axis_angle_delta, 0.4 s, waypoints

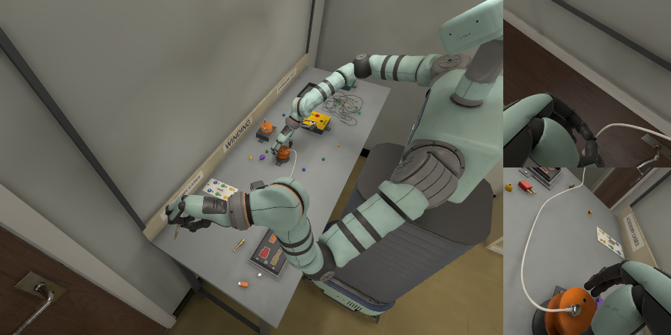R 497 3 56, 0 -1 -100, 38 92 0, 68, tips 13 -1 104, 18 79 105, 4 80 105. L 416 623 461, 51 48 -71, -63 -35 -69, 0, tips 15 -31 91, 16 -45 92, 5 -37 56. Base. Camera 163 737 906, 36 -52 -77, -85 -53 -3

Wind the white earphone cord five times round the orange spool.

right position: -0.1 0.0 -0.5; rotation: -0.07 -0.99 -0.15 0.1; gripper: 6.3; thumb: 0.0 0.5 0.0; index: 0.0 -0.4 0.0; middle: 0.0 -0.3 0.0
left position: 0.0 0.0 0.0; gripper: 0.0; thumb: 0.0 -0.3 -0.2; index: 0.0 0.2 -0.1; middle: 0.0 0.0 0.0
base: 0.0 0.0 0.0
